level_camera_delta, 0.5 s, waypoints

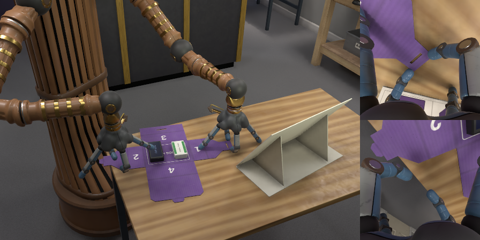R -240 952 1024, 0 100 0, 54 0 -84, 49, tips 0 -34 165, 146 0 157, 0 34 164, -146 0 158. L 215 1002 1201, 0 100 0, -17 0 98, 49, tips 0 35 168, 131 0 170, 0 -34 168, -130 0 170. Base. Camera 1010, 0 59 81, 100 0 0

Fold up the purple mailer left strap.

R501500508501501501501t500500500i500500500m500500500r500500500 L504497509499497498485t500487492i501500499m500519488r500500500 B500500500
